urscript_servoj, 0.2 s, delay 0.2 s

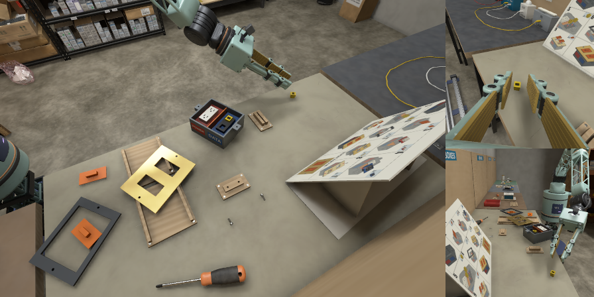R joints 10 61 80 -128 28 -36, 1177 -327 82, 71 -50 -50, -58 -82 1, 34. Torso joints 140. Base. Camera 688 -809 570, 25 52 -82, 89 -45 -1
servoj([0.1712, 1.0622, 1.3948, -2.2316, 0.4971, -0.6203])
rq_move(206)
set_torso([0.140])
set_base([0.000, 0.000, 0.0000])

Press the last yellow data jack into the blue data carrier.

servoj([0.1740, 1.0687, 1.3984, -2.2836, 0.5025, -0.5721])
set_base([0.000, 0.000, -0.0003])
